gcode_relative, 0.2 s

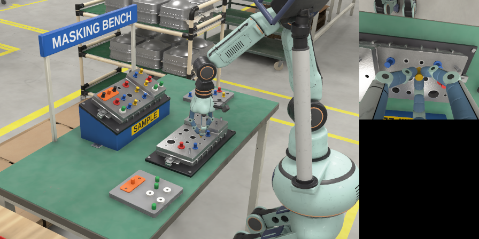R 292 206 106, 0 -1 -100, 40 92 -1, 7, tips 0 -12 146, 11 5 146, -9 5 146. Base. Camera -379 1573 949, 43 -77 -46, -86 -51 4

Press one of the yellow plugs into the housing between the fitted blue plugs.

G91 G1 X-2.0 Y4.9 Z-10.2 A0.2 B0.0 C0.6 S0.0
